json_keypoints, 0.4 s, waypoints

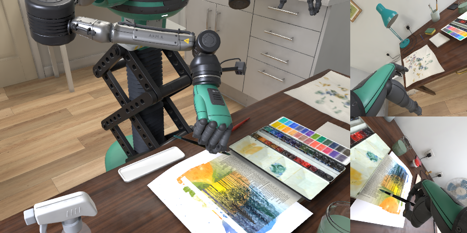R 550 -336 847, -12 -32 -94, 94 -35 0, 0, tips 18 35 107, 20 53 108, 7 45 63, -10 43 57, -22 42 52. L 406 330 1000, 0 0 -100, -100 0 0, 96, tips 15 12 123, 21 -106 124, 4 -106 125, -13 -107 122, -28 -104 102. Base. Camera 863 -753 1270, -58 60 -55, 72 69 0
{"right": {"points": [564.3, -297.1, 959.3, 540.4, -332.3, 846.7, 559.1, -339.3, 846.7], "thumb": [17.9, 34.7, 106.6], "index": [19.6, 53.1, 108.0], "middle": [6.7, 45.2, 63.2], "ring": [-9.8, 43.0, 56.7], "little": [-21.7, 41.6, 51.6]}, "left": {"points": [406.5, 329.9, 1119.6, 348.2, 329.9, 999.7, 464.2, 329.9, 999.5], "thumb": [15.0, 12.0, 123.1], "index": [21.1, -105.7, 124.2], "middle": [4.0, -106.2, 125.3], "ring": [-12.5, -106.9, 121.5], "little": [-28.2, -104.4, 102.2]}, "base": [0.0, 0.0, 0.000]}

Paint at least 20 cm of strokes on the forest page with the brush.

{"right": {"points": [642.9, -247.7, 964.1, 618.5, -282.9, 851.6, 637.2, -290.0, 851.5], "thumb": [18.0, 37.2, 105.5], "index": [19.6, 50.1, 106.0], "middle": [6.7, 44.2, 65.7], "ring": [-9.8, 42.0, 58.2], "little": [-21.2, 40.6, 53.1]}, "left": {"points": [407.1, 330.2, 1119.0, 348.8, 330.2, 999.2, 464.8, 330.2, 998.9]}, "base": [0.1, 0.1, 0.000]}
